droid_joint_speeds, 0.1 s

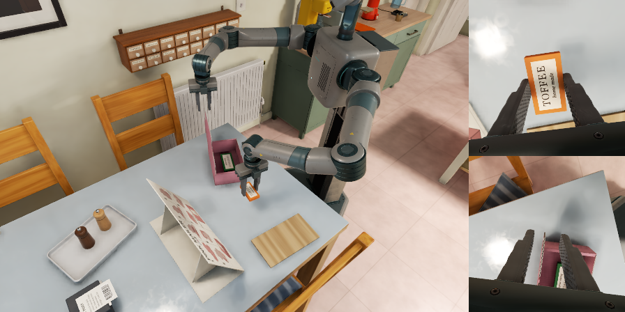R joints 89 19 -86 81 -95 101 -25, 674 -98 255, -1 -14 -99, -100 5 1, 39. L joints 85 57 -103 107 81 -74 -25, 559 355 115, 0 0 -100, -97 -23 -1, 49. Torso joints 757. Base. Camera 834 1105 1100, -19 -69 -70, -97 24 2

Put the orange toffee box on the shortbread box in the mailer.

[0.00, 0.00, 0.00, 0.00, 0.00, 0.00, 0.00, 0.70, -0.03, -0.45, 0.08, 0.02, -0.03, -0.10, 0.23, 0.65, 0.000, 0.000, 0.000, 0.00]
